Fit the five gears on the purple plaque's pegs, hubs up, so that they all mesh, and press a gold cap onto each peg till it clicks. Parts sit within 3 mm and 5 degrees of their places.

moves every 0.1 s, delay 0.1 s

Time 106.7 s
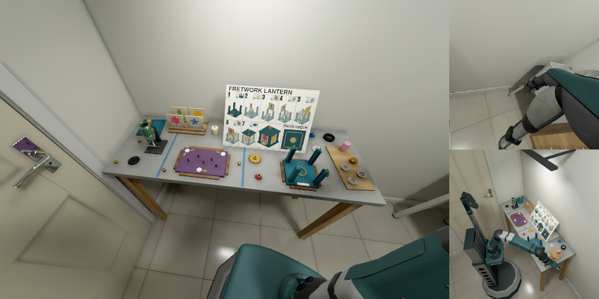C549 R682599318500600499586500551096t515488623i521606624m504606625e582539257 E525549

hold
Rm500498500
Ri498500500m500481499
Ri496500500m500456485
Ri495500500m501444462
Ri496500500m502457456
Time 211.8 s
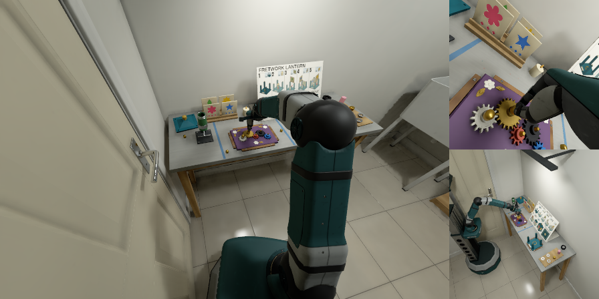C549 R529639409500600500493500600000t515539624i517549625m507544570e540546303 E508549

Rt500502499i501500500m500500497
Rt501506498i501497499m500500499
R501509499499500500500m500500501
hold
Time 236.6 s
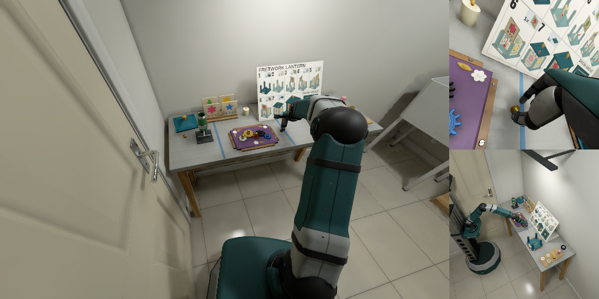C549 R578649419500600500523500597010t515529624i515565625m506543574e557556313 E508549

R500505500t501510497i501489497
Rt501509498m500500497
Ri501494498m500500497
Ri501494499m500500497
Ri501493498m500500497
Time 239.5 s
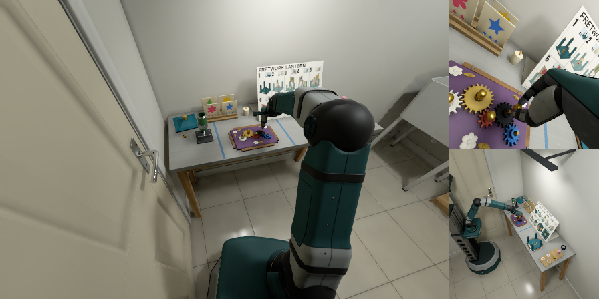C549 R546635410500600500504500600003t515534624i516559624m507545562e545545301 E508549

hold
R500507500
R500514500
R500516499
R500512499
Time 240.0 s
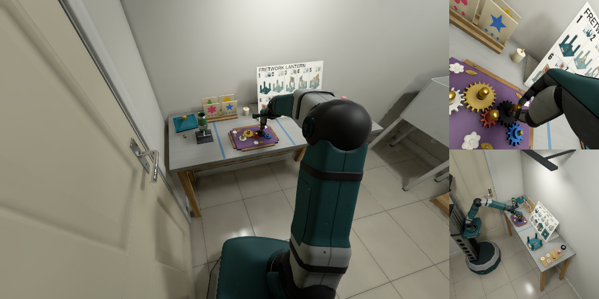C549 R546638410500600500504500600003t515534624i516559624m507545562e545545302 E508549

R500507500
hold
hold
hold
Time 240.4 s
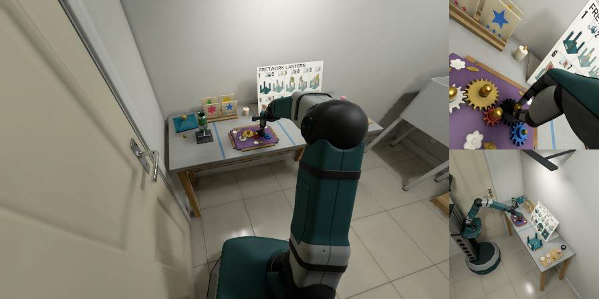C549 R546641410500600500504500600003t515534624i516559624m507545562e545546303 E508549

Rt501507498i501493498
Rt500502499i500498499
Rt500499500i500501500
Rt500497500i500503500
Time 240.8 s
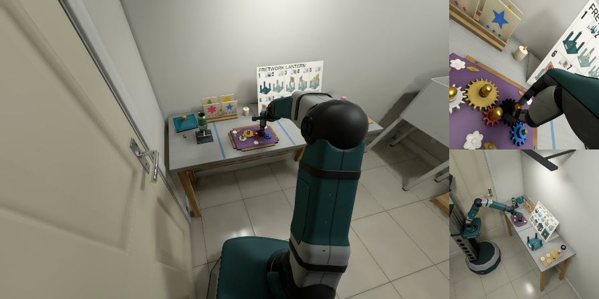C549 R546641410500600500504500600005t515533624i516560624m507545562e545546303 E508549

hold
hold
Rt500498500m500499503
R500497500i499502500m500500504
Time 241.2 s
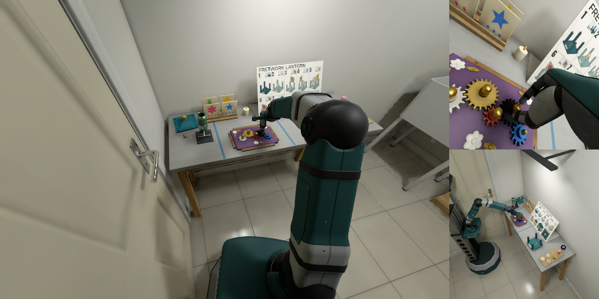C549 R546641410500600500504500600008t515531624i516563625m507545563e545546303 E508549

R500494501t500498501i499502501m500500506
R500493501m500499504
R500494500m500499503
Rt500499500m500498505
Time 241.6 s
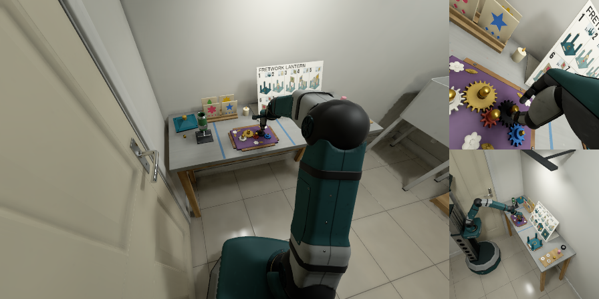C549 R546638410500600500504500600011t515529625i515565626m507544568e545546302 E508549

hold
Rt500506500i501494500m499500505
Rt501505500
Rt500505500i501494500
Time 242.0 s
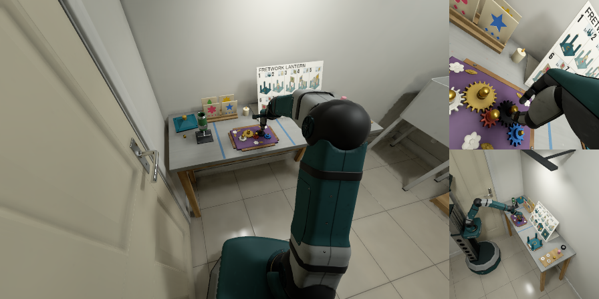C549 R546638410500600500504500600007t515531625i515563626m506543573e545546302 E508549

Rt500505500i500494500
Rt500505500i501494500
Rt500505500i501494500
Rt500505500i501494500
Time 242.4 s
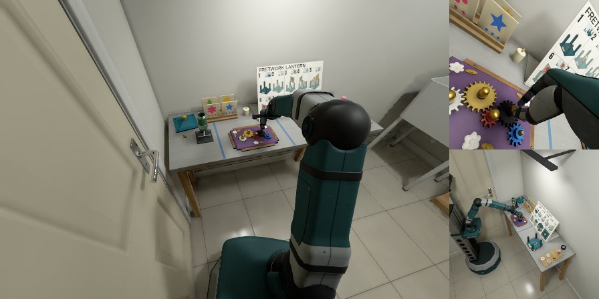C549 R546638410500600500504500600000t515537625i516555626m506543574e545546302 E508549

Rt500505500
Rt500501499i500497499
R500503500t500507498i501492498m500500499
R501507500t500505498i500496498m501500497
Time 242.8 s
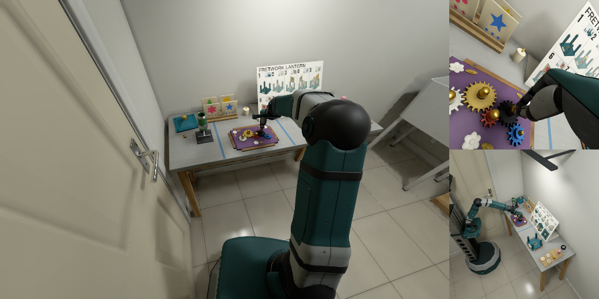C549 R546638410500600500504500600000t515539625i517551625m506543574e545546302 E508549

R501509500t500506499i500496499
R500509500i501495498m500500497
R500509499t501508498i501492498m500500497
R500508499
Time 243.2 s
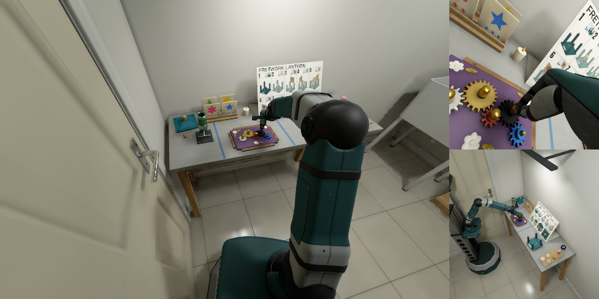C549 R546640411500600501504499600000t515540625i517551625m506543571e545546304 E508549

hold
hold
R500510499
R500511499
hold
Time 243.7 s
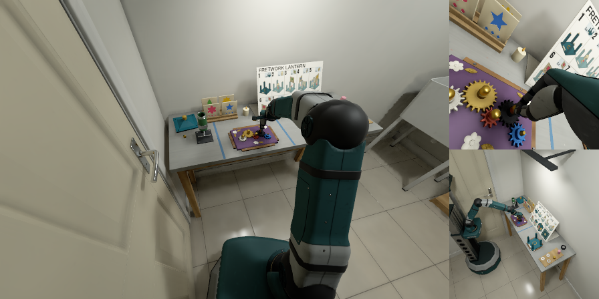C549 R546640411500600502504498600000t515540625i517551625m506543569e545546304 E508549

hold
hold
R500512499
R500514499
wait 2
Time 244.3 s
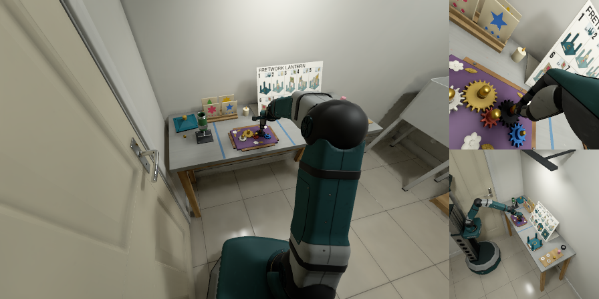C549 R546640411500600502504498600000t515540625i517551625m506543569e545546304 E508549

hold
R500512499t501506498i501494498m500500501
R500510499t501499499i500502500m500500502
R500508499t500491500i498513501m500500504
R500504499t500488500i498515500m500500504
R500495499t500487500i498515499m500500503
R500484500i499513499
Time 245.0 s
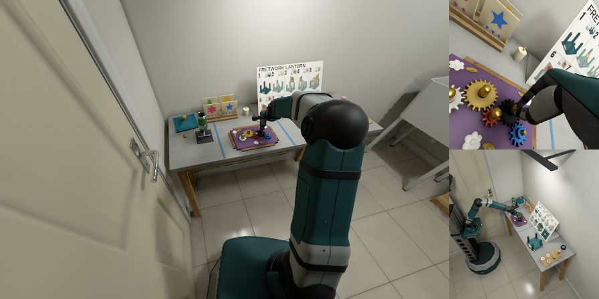C549 R546640410500600501504499600001t515534624i516557625m506543573e545546303 E508549

R500483500t501497500i500504500
R500491500t501500500i500500501
Ri500497501
Rt500501500
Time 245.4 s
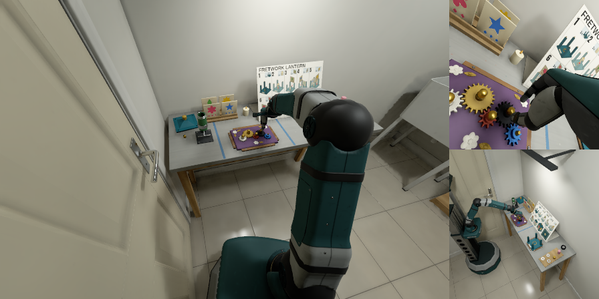C549 R546635410500600500504500600013t515527624i515568625m506543574e545545301 E508549

hold
hold
R499490500
R496482499500499500500t500497500i500503500
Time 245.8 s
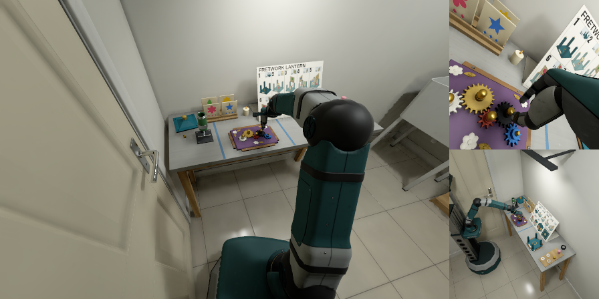C549 R546634410500600500504500600012t515528624i515566626m506543574e545545301 E508549

R480483493500497500500
R462492488500493500500t500498500
R450497484500491500500
R445499482499490500500
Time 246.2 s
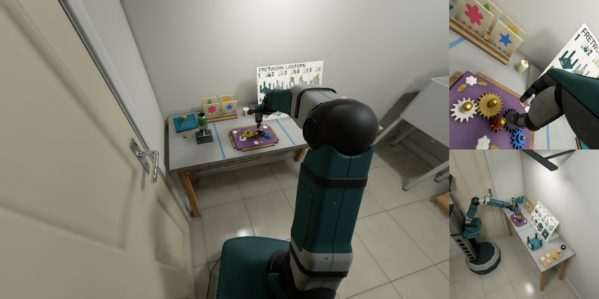C549 R536630407500600501498499600016t515525624i515568626m506543574e543542298 E508549

R443500481499489500500
R442500481500489500500
R443501479500489500500
R443500476500489501500
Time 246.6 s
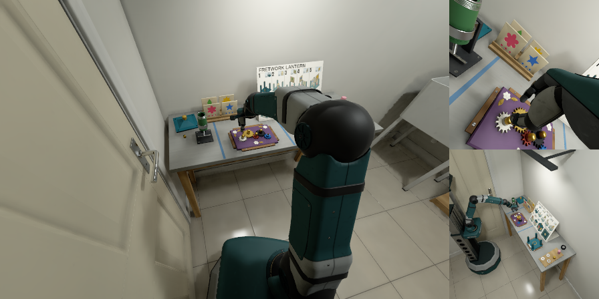C549 R511630398500600500480500598016t515525624i515568626m506543574e536540292 E508549

R444500473500489500500
R446500471500489500500
R446500471500489500500
R445501473499489500500
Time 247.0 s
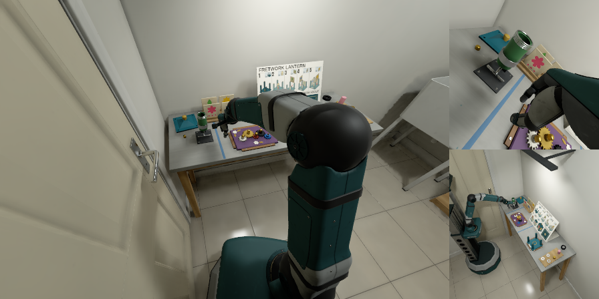C549 R490630387500600501465499594016t515525624i515568626m506543574e531538287 E508549

R442503479499489500500
R441505488500489500500
R441507502500491501500
R444508515500493501500
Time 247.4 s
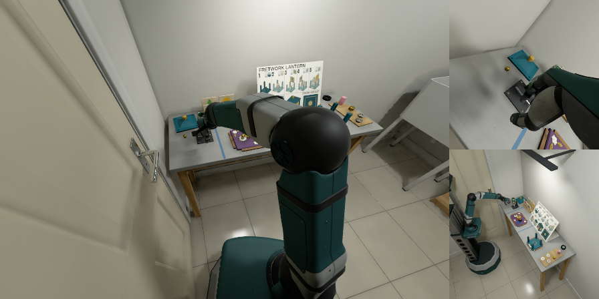C549 R470631382501600500452500588016t515525624i515568626m506543574e525539287 E508549

R449511528500495501500
R454512535500497500500
R462513538500498501500
R469513536501499501500
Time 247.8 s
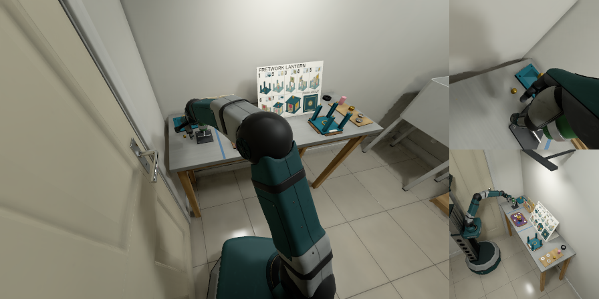C549 R450635393501600499447501585016t515525624i515568626m506543574e514550299 E508549

R477512530
R484510524
R490507516
R495504510
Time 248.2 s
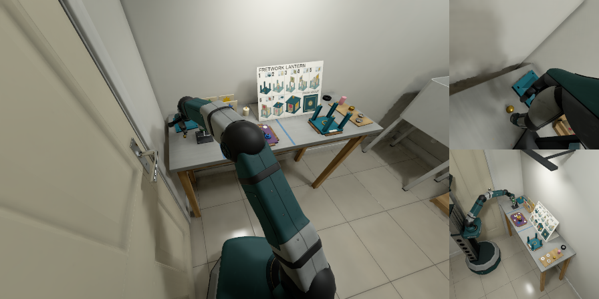C549 R441640405500600500446500584016t515525624i515568626m506543574e506565311 E508549

R498501504
hold
hold
hold
R501508500t500503500i500497500
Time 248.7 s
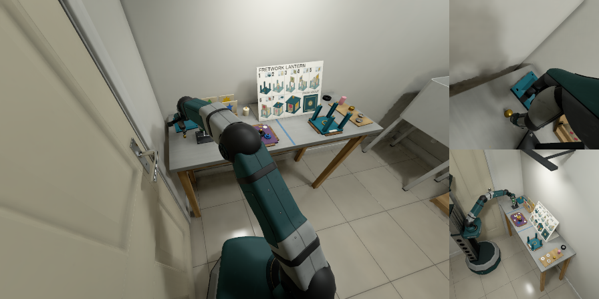C549 R440640406500600500446500584016t515525624i515568626m506543574e505566312 E508549

R501516500t501507499i501493499m500500499
R501521500t500502500i500497500m499500500
R500520500t500506499i500494499m500500499
R500516500t499500500i500499500m500500501
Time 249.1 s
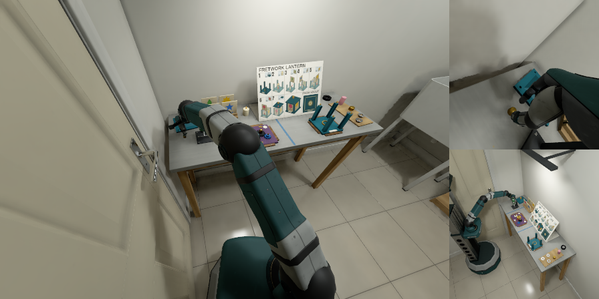C549 R440645406500600500446500584009t516530624i516564625m506543573e505568313 E508549

R500510500t499499500i499501500
hold
hold
Ri500501500
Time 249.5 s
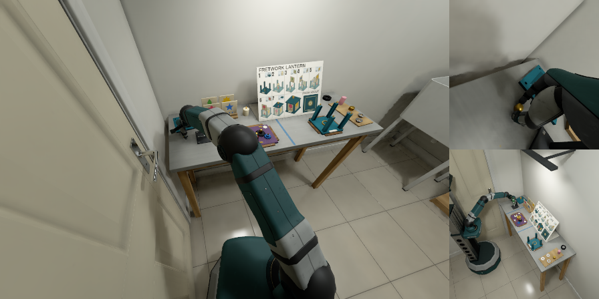C549 R440650406500600500446500584009t515529624i515564625m506543574e504569313 E508549

Rt500504500i500496500
hold
Ri500495500
Rt500503500i500495500
Rt501500500i500498500
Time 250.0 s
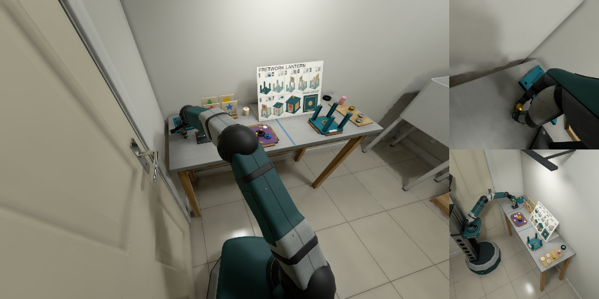C549 R440650406500600500446500584005t515532624i515561626m506543574e504569313 E508549

Rt501505499i501495498m500500499
Rt501509497i502491496m500500497
Rt501511496i502490496
Rt501512497m500500497
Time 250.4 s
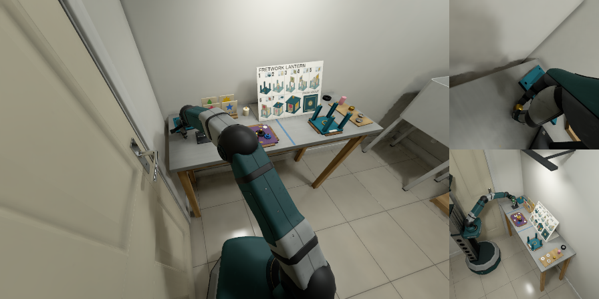C549 R440650406500600500446500584004t515533624i516559625m506544573e504569313 E508549

Rt501511497i501490497m500500497
Rm500500497
Rm500500497
hold
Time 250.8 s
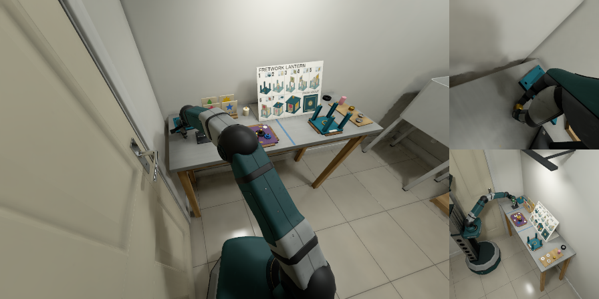C549 R440650406500600500446500584003t515533624i516559625m506544569e504569313 E508549

R501496500m500500497
R501489499
R504481491
R509476478500499500500m500500497
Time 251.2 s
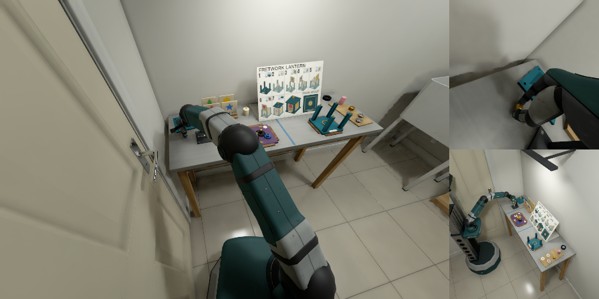C549 R441648406500600500446500584003t515533624i516559625m507544567e505568313 E508549

R516472467
R521469461
R528470461m500501498
R536474464499502499500
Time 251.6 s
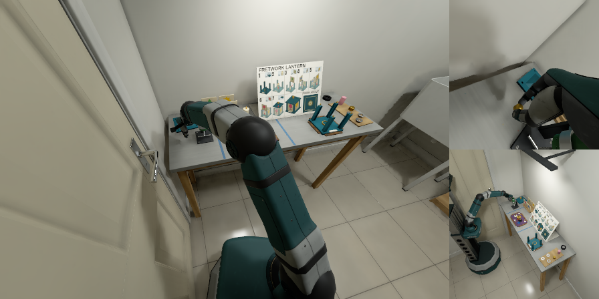C549 R448636393499600501446499584003t515533624i516559625m507544564e513550299 E508549

R544479471499504499500
R551485479499506499500
R555491487499508499500
R558497496499509500500
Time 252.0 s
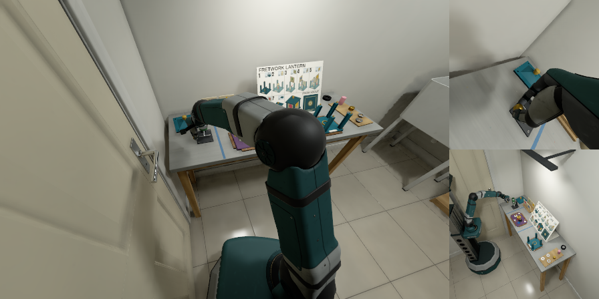C549 R463629383500600501450499586004t515533624i516559625m507545562e522541289 E508549

R559501503499511499500
R560504508499511499500
R560505512500512499500
R560505515500512500500
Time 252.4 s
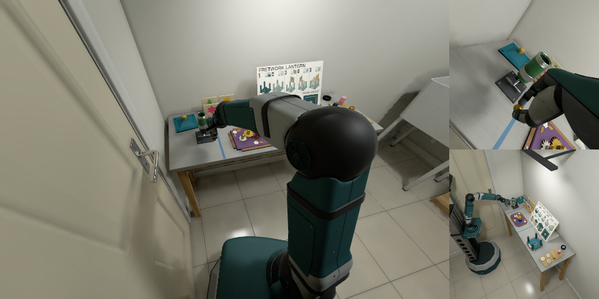C549 R486628382500600500462500593004t515533624i516559625m507545562e530537284 E508549

R559504518500512500500
R559504521500512499500
R558504522500512499500
R558503522500512499500
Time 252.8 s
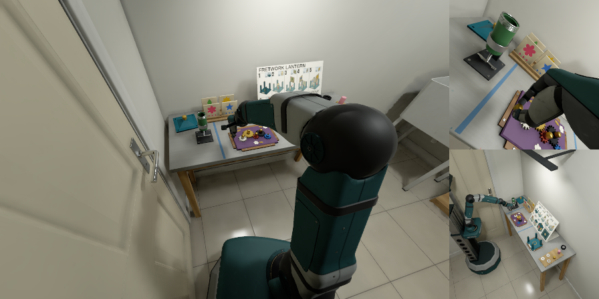C549 R509630389500600500479500598004t515533624i516559625m507545562e536537285 E508549

R559501521500512500500
R559500520500511499500
R558501518500511499500
R555505515500510499500
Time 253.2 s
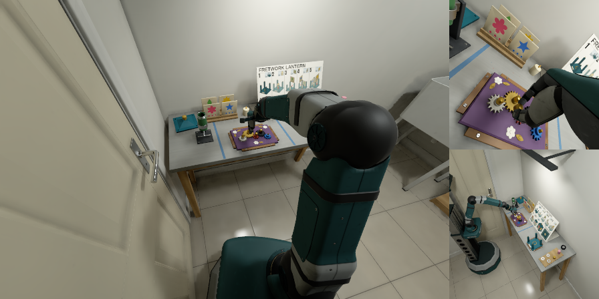C549 R531631397500600500495500600004t515533624i516559625m507545562e541538290 E508549

R548507512501509500500
R539508510501507500500
R528507507500505500500
R519505505
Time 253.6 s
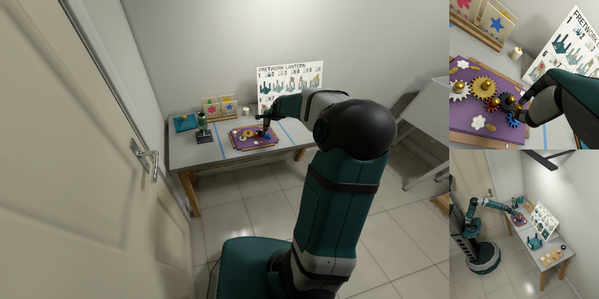C549 R551634403500600500509500600004t515533624i516559625m507545562e547542296 E508549

R511502503500501499500
R506501501
hold
R501500500
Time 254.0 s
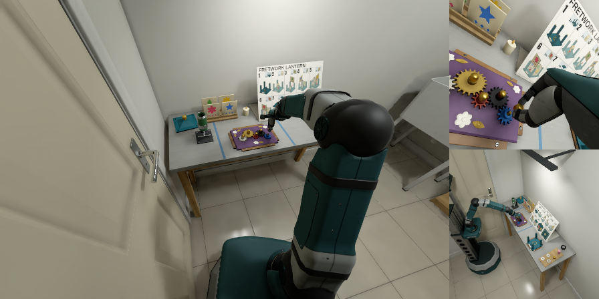C549 R555635404500600500510500599004t515533624i516559625m507545562e548542297 E508549

hold
hold
hold
R500508499
R499516499
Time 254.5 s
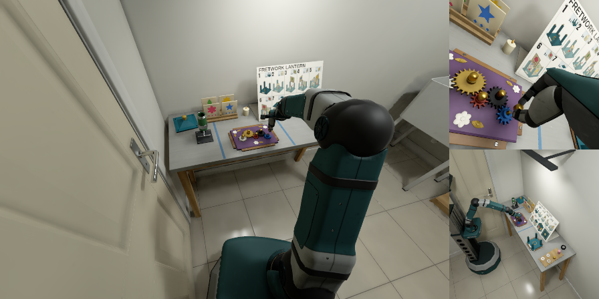C549 R555635404500600500510500599004t515533624i516559625m507545562e548542297 E508549

R499518499
R500514500
R500507500
hold
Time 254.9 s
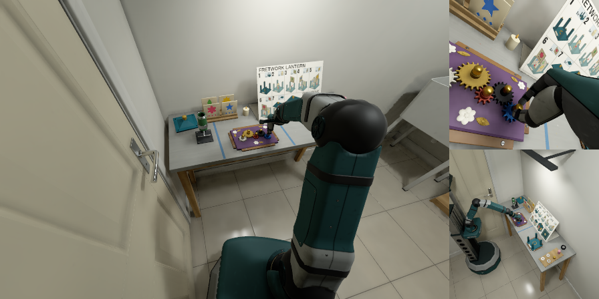C549 R555641404500600500510500599004t515533624i516559625m507545562e548544299 E508549

hold
hold
Rt500508498i501492498
Rt500503499i500497499
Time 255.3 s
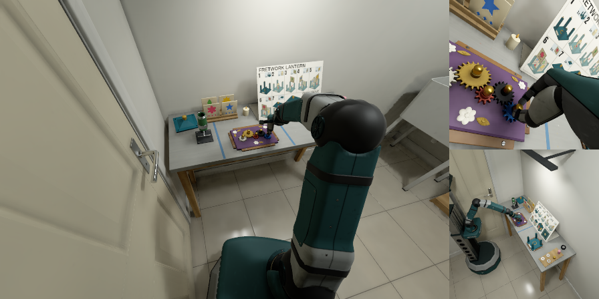C549 R555641404500600500510500599004t515533624i516559625m507545562e548544299 E508549

Rt500499500i500501500
Rt501497500i500503500
Rt501497500i500503500
hold
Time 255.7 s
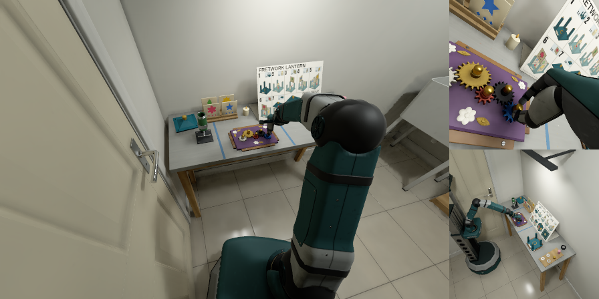C549 R555641404500600500510500599007t515531624i516561625m507545562e548544299 E508549

Rt500499500i500502500m500500502
Rt499499500i499502500m500499505
Rm500497506
R501496499i500501500m500499507
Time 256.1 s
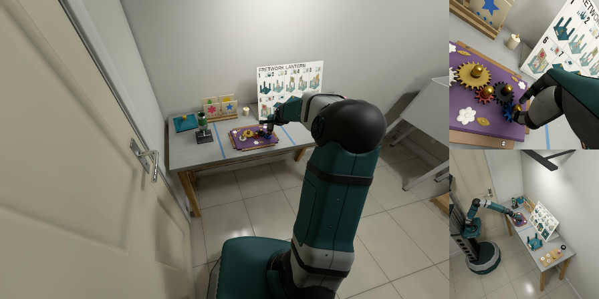C549 R555641404500600500510500599010t515530624i515564625m507544565e548544299 E508549

R501492499t500499500m500500504
R500491499m500500503
R500494500m499500502
R500497501m499500502
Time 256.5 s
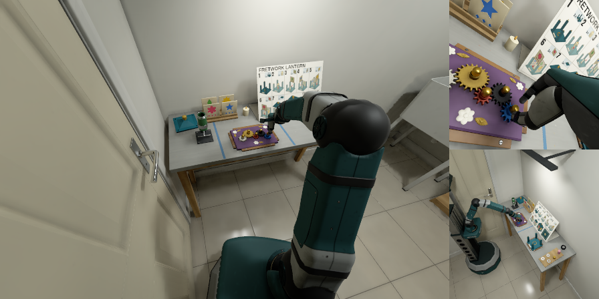C549 R555639404500600500510500599010t515529624i516565625m507543571e548543298 E508549

Rm500500502
Rm500500502
Rt500504500i500495500m500501502
hold
Ri500495500
